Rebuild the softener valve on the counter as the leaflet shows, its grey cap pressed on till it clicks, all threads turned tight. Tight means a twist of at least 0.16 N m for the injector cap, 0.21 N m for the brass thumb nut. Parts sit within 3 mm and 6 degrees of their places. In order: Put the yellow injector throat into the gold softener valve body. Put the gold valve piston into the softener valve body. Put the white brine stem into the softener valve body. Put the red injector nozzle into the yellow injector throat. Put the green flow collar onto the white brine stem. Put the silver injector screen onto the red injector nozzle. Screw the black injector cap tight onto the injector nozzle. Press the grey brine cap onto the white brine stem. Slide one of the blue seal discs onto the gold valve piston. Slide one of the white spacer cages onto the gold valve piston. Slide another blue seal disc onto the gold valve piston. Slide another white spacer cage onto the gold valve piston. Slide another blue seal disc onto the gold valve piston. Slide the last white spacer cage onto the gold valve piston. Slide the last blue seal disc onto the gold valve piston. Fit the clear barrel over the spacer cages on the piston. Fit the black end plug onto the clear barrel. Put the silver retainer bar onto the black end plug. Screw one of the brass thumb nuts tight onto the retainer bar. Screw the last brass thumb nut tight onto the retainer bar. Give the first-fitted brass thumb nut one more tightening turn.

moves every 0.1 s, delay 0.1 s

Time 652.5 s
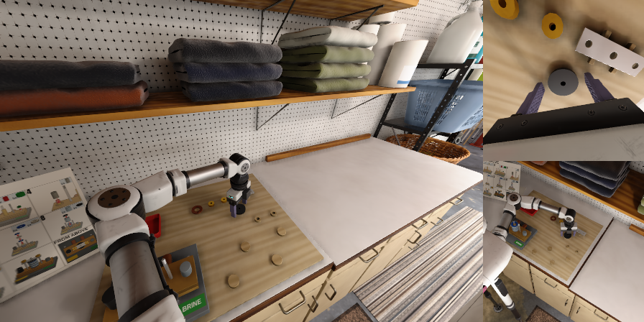C531 R500637374500600500553500585079e436569311

hold
R500500500499500500462
hold
R500500500500500500500
hold
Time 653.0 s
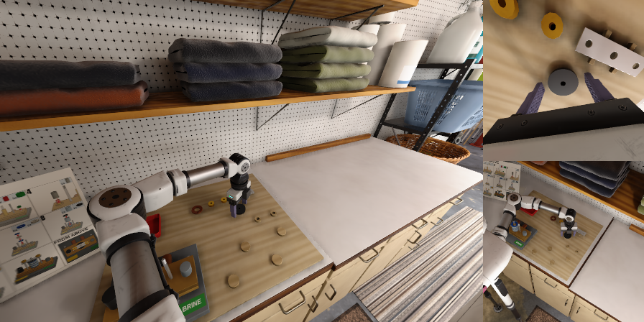C531 R500637374500600499553501585072e436569311

hold
hold
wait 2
R500493500
R499485498
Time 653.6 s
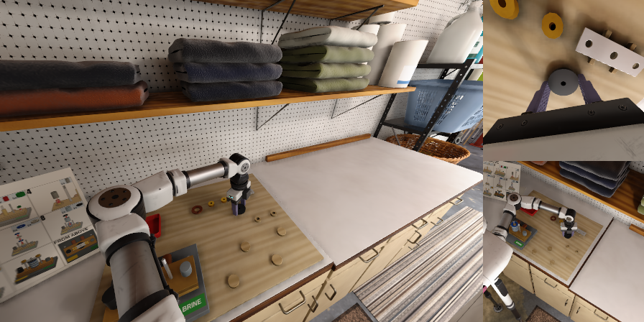C531 R500637374500600499553501585054e436569311

R493476490
R485470480500499500500
R476469468500497500500
R471471460
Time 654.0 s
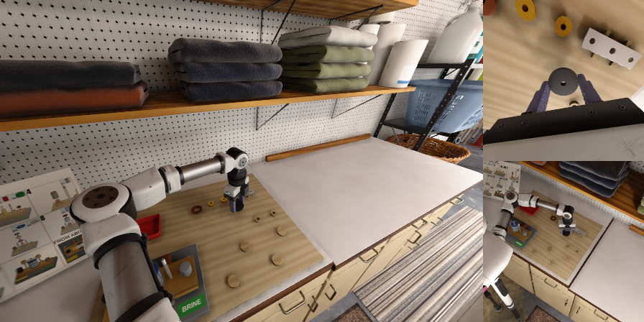C531 R495626368500600500552500586054e430562302

R468474456499497500500
R467475455499497500500
R467475455499497500500
R467475455499497499500
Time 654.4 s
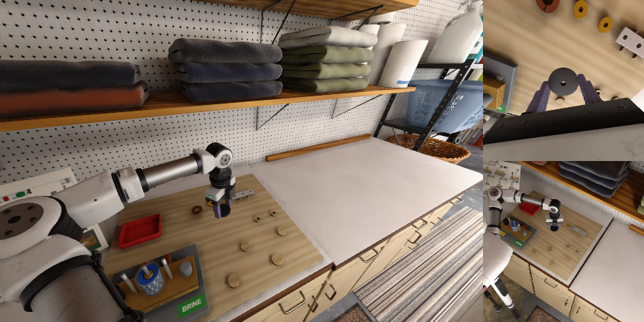C531 R483616352500600500548500587054e420557287

R467475455499497500500
R467475455499497500500
R467475455499497500500
R468476455499497500500
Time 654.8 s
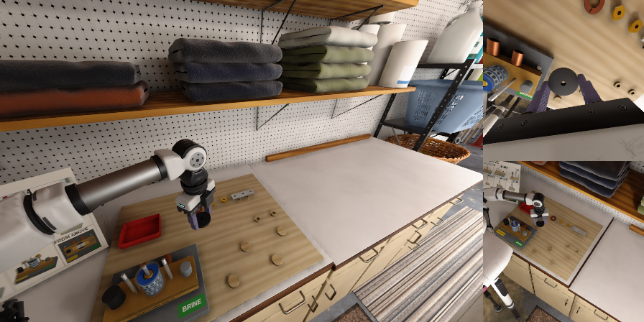C531 R469605333500600500545500589054e412553262

R471479459499497500500
R473483463499497500500
R472488463
R471494461499498500500
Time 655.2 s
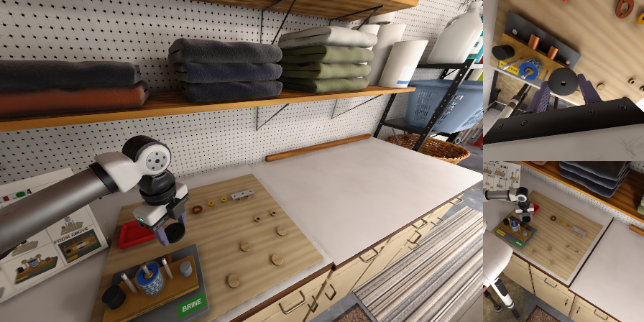C531 R456596315500600499541501591054e410555239

R475501466499497500500e505508453
R481509474e511496459
R489514486e508496474
R496514495
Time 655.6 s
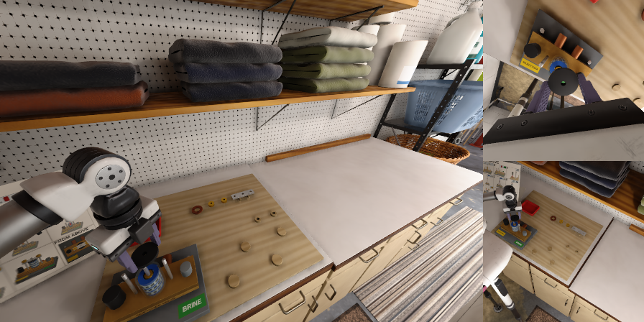C531 R446597301500600499538501593054e412558220

R499509499
hold
hold
hold
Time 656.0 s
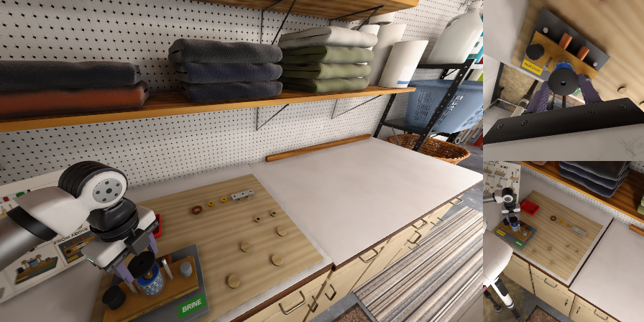C531 R445601299500600498538502593054e412559217

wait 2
R500502500
R501504500
R501506500
R500506500
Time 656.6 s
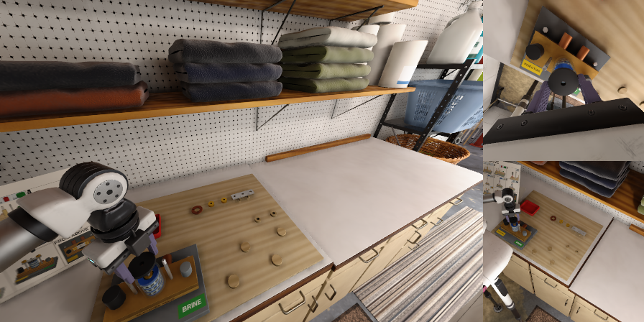C531 R445602299500600498538501593054e412559217

R500505500
R500505500
R500506500
R500506500
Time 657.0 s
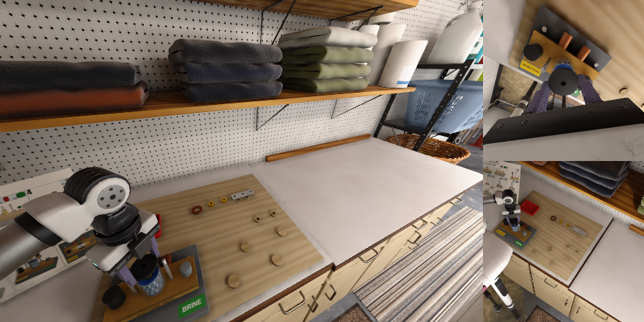C531 R445604299500600498538501593054e412561217

R500505500
R500505500
R500506500
R500506500
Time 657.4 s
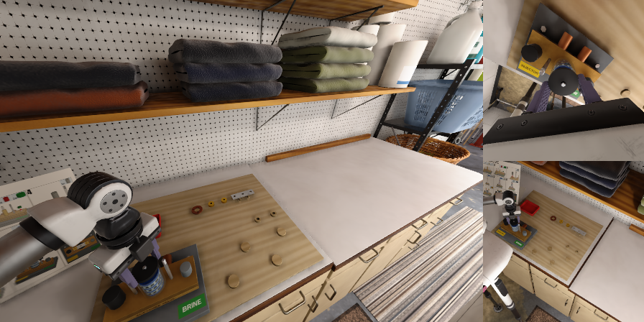C531 R445607299500600498538501593054e412561217

R500505500
R500505500
R499506500
R499506500
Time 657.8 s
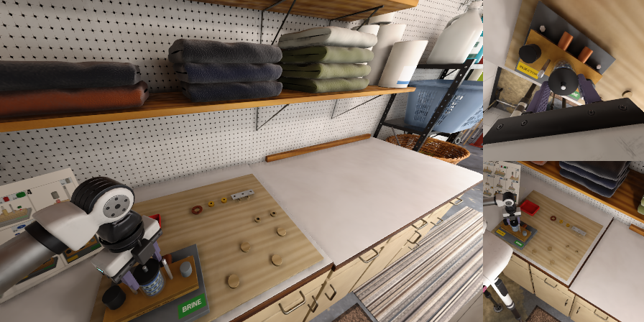C531 R445609299500600498538501593054e411563217

R500504500
hold
hold
R500501500500500500510
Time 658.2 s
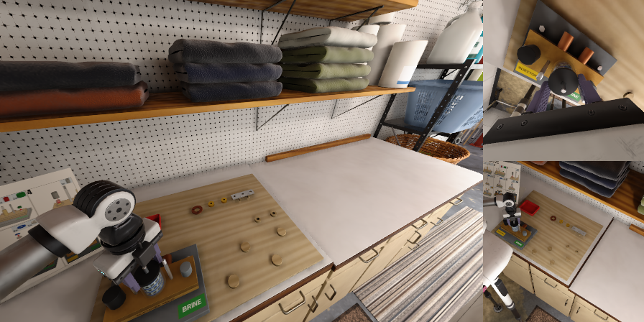C531 R445611299500600498538501593054e411563217

hold
hold
hold
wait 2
R500493500
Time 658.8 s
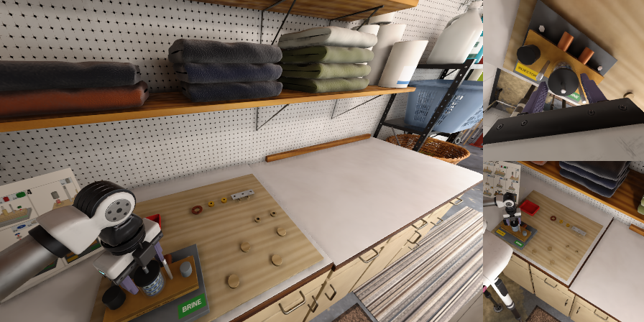C531 R445611299500600498538501593064e411564217

R500484500
R501474502
R503469506501498500488
R512475520500495500500e502475523
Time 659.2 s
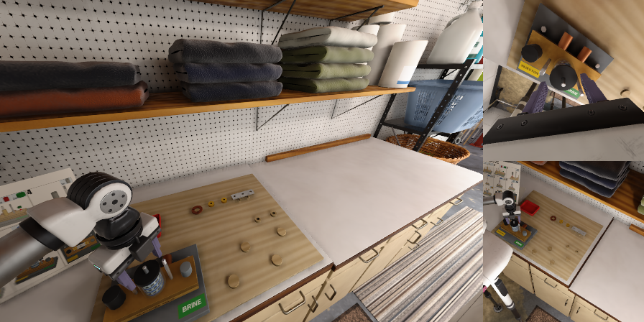C531 R445605300500600499538501593064e412561217

R521486535500492500500e501471541
R527497546500490500500e498479556
R530507550501488499500e495495564
R530515550501488499500e496506567
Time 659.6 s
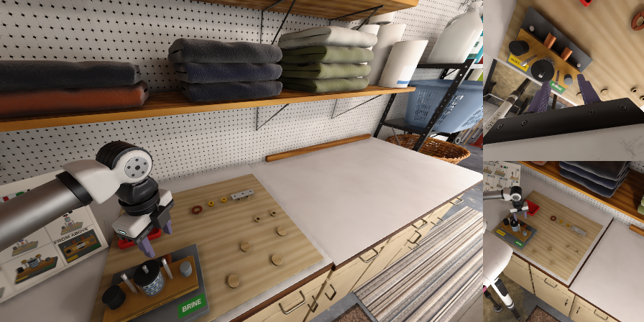C531 R453597313500600499528501596052e412550233

R530521550501489500500e499513567
R530524550500489500500e506509564
R530524549500488500500e512503559
R530522549501488500500e515508558
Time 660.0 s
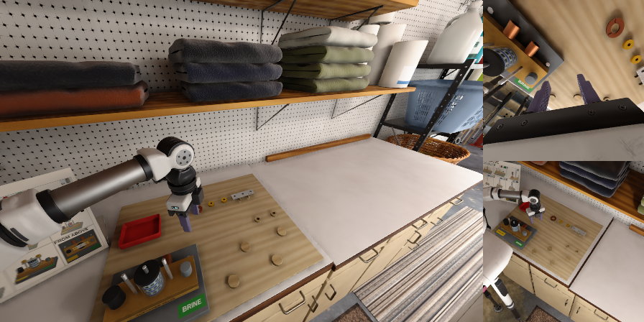C531 R466605334500600498511502599052e412553262

R531520550501489500500e515521558
R530520551501489500500e521519556
R530520551501488500500
R531519550501488500500
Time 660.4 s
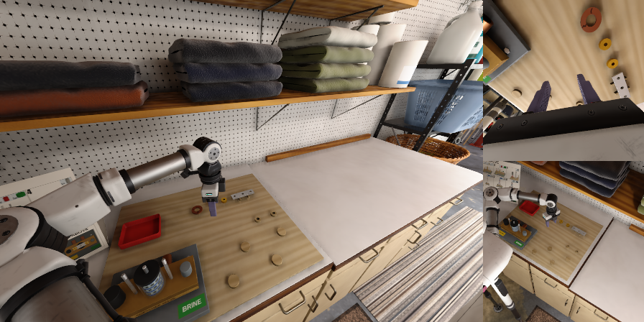C531 R479614356500600498493502600052e420558287

R530519550501488500500
R530520551501488500500
R529520550501489500500
R527518547501490501500
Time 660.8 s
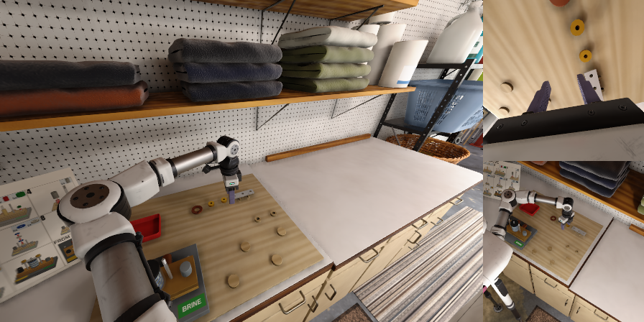C531 R493621377501600499475501597052e435562308

R524516541501491501500
R517512530501493500500
R510508518501495500500
R504504508
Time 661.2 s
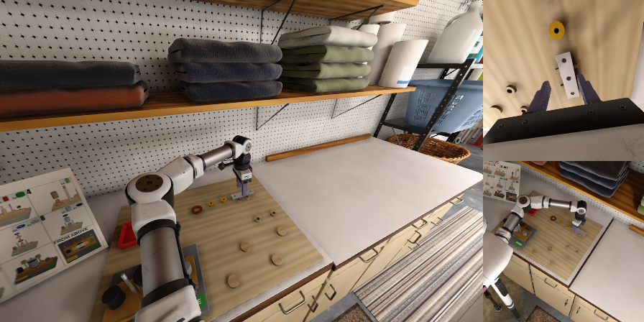C531 R503627394500600499463501593052e451567321

hold
hold
hold
hold
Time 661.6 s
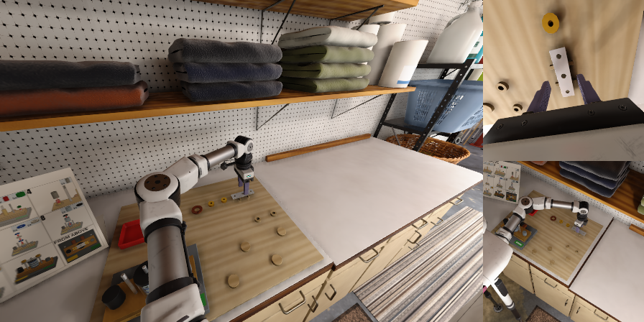C531 R504628397500600500461500592052e453568322

R499507501
R499513501
R500516500
R501515500
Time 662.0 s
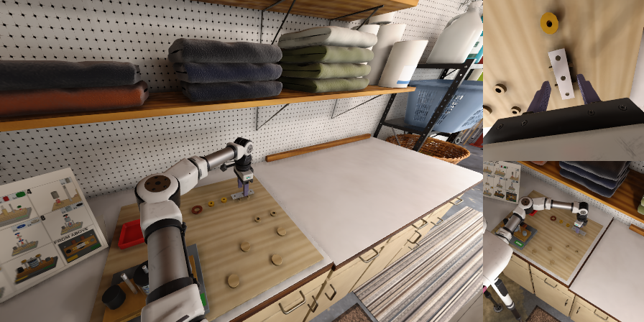C531 R504632397500600500461500592052e453570322

R500509500
hold
hold
hold
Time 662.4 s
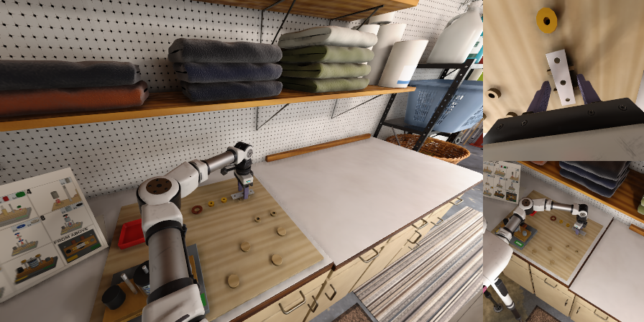C531 R504635397500600500461500592052e452572323

R500500500500500500463
hold
hold
hold
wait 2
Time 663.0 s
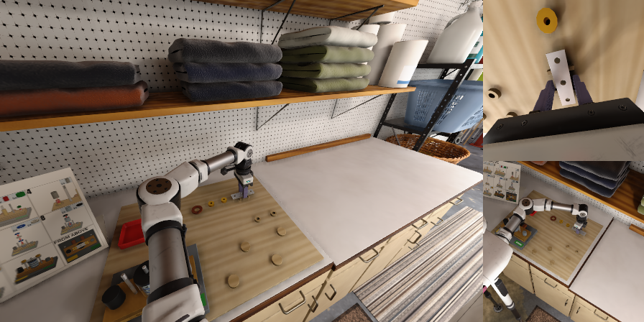C531 R504635397500600500461500592030e452571323

hold
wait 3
R500493500
R499485498
R493477488
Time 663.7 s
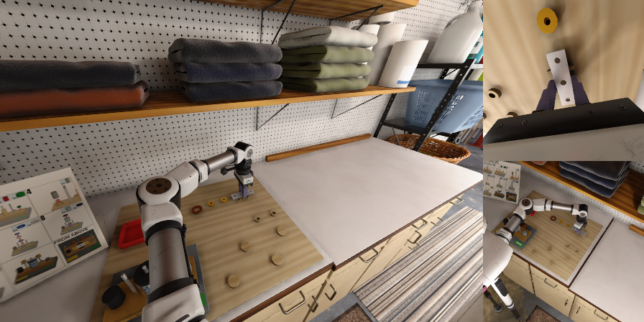C531 R504634397500600500461500592030e452571322

R486473476
R478474464
R473479455
R470482450
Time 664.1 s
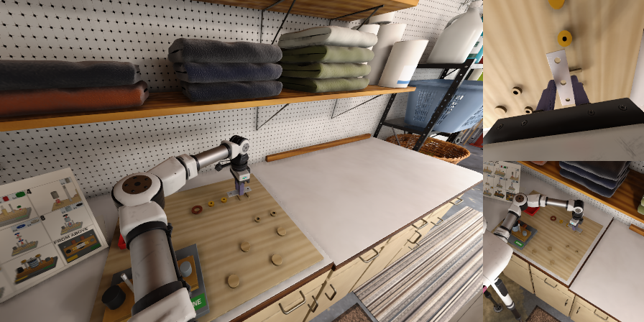C531 R499624387500600501461499592030e443564315

R469482449499500499500
R469483449
R469483450
R470484449
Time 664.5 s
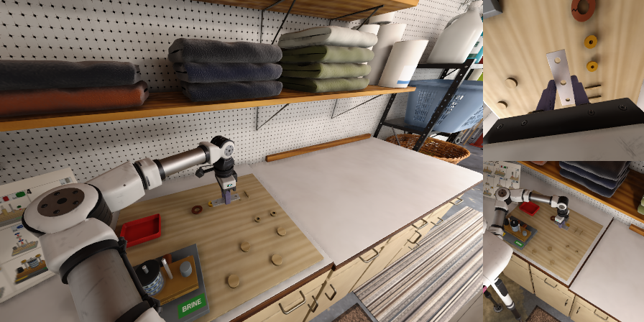C531 R485616366500600500461500592030e426558296

R470483449
R469482449
R469482450
R469481450
